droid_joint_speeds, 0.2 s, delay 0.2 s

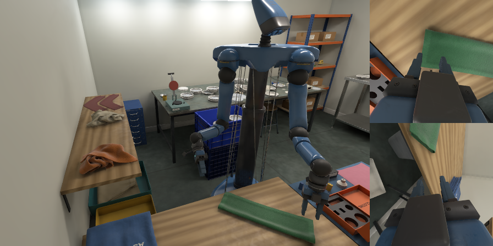R joints 26 -3 104 44 -66 -146, 549 -288 907, 75 34 -57, 52 24 82, 43. L joints 3 33 66 4 -81 -14, 699 233 891, 32 -6 -95, -19 -98 0, 45. Torso joints 709. Base. Camera 1466 -145 1676, -87 -23 -44, -25 97 -2

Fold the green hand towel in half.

[0.00, 0.00, 0.01, 0.00, 0.00, 0.00, 0.55, -0.05, 0.32, -0.57, -0.08, 0.03, -0.02, 0.52, 0.000, 0.000, 0.000, 0.00]
